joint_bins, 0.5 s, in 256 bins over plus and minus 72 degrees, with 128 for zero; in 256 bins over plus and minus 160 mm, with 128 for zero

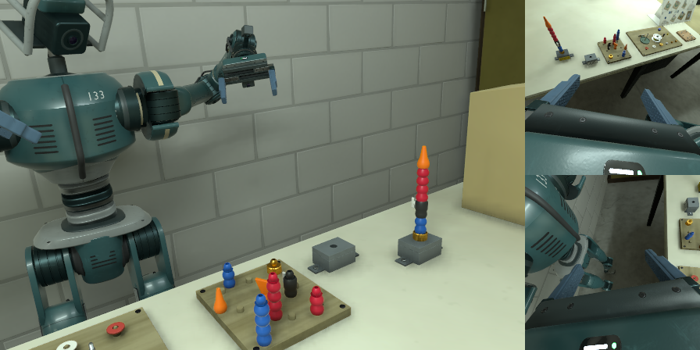R joints 77 49 -42 116 -49 89 -35, 320 -102 1280, -27 71 -65, 93 36 1, 110. L joints 91 136 -56 135 -45 62 -27, 263 382 1292, 75 -35 -56, -47 -88 -8, 110. Torso joints 492. Base. Camera 1144 -64 1388, -85 45 -29, 49 87 -7

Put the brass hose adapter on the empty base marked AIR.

128 128 128 128 128 128 128 255 128 128 128 128 128 128 128 255 128 148 180 128
